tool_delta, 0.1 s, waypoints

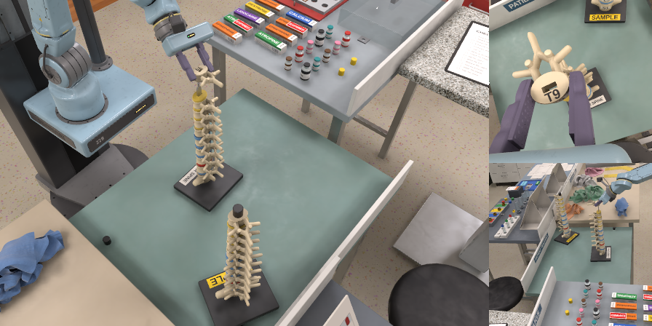R -94 582 701, 46 64 -61, -80 0 -60, 33. Base. Camera 967, 2 78 62, 100 -2 0

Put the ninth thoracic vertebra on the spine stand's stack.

R492509507500500500467 B500501500
